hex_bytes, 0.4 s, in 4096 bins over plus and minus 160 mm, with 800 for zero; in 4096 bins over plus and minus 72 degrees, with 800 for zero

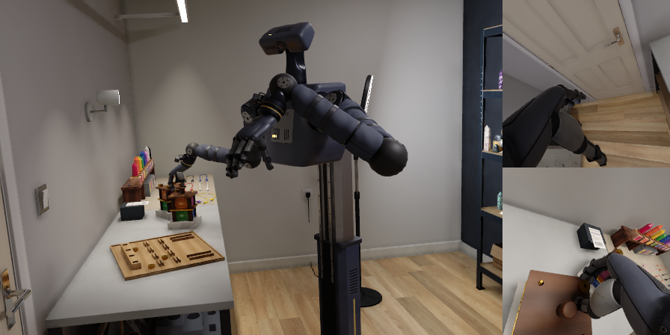R -389 449 2267, 0 100 2, -86 -1 50, 30, tips 15 24 124, 24 70 125, 7 70 126, -10 40 66, -21 39 58. L -14 189 1163, 0 100 0, 84 0 54, 96, tips 15 12 123, 21 -106 124, 4 -106 125, -13 -107 122, -28 -104 102. Base. Camera 625, -1 16 99, 100 6 0

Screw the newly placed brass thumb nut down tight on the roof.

7F78047FA7F3804533AEC800800800800800800800800800800800800800800800800800800800800800000800800800800800800800800800800800800800800800800800800
